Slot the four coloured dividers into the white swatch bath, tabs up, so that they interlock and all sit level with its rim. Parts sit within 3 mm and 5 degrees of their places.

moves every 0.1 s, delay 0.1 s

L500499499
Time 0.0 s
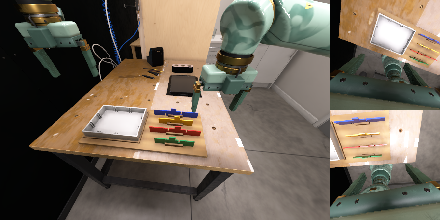C543 R538557311500600500600500505110e606516289 L431540332501600500600500505110e392506274 E498543

B502497497
R500499499 B506490489
L502500501 B511481479
B515474470
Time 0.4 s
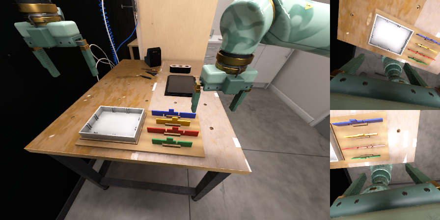C543 R538557311500600500600500505110e607516289 L431540332501600500600499505110e393506275 E498543

B518469466
R501500500 B518469465
B516472469
B513478475
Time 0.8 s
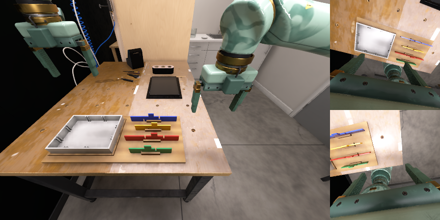C543 R537557311500600499600500505110e605516288 L431540332500600500600500505110e392506274 E498543

B508486485
hold
hold
hold
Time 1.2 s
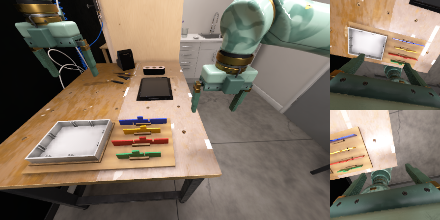C543 R538557311500600500600500505110e606516289 L431540332500600500600500505110e392506275 E498543

hold
hold
hold
hold
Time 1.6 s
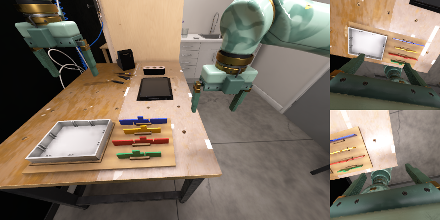C543 R537557311500600500600500505110e606516289 L431540332500600500600500505110e392506274 E498543

hold
hold
E501500
E515502
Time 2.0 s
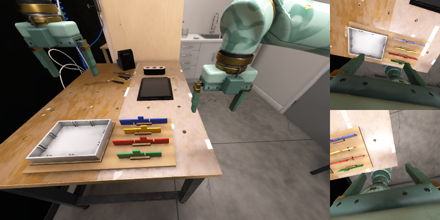C543 R538557311500600500600500505110e606516289 L431540332500600500600500505110e392506275 E498543

E543505
E578508
E608511
E625513
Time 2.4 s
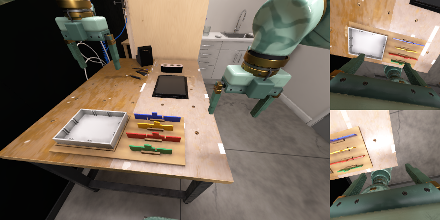C545 R558557298500600500598500478110e618515259 L461539347500600500598500478110e408505302 E513545

E627514
E612513
E583509
hold
